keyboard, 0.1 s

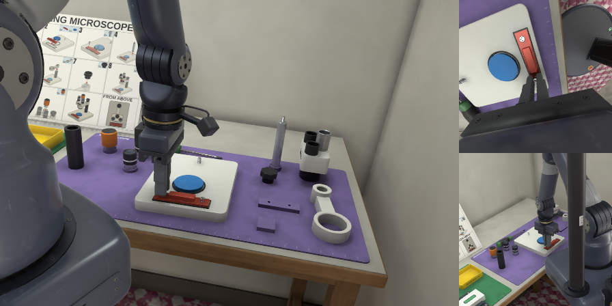R -90 349 571, 0 100 0, -13 0 -99, 8. Base. Camera 1177, 4 43 90, 100 -9 0

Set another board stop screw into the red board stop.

> f2 x8
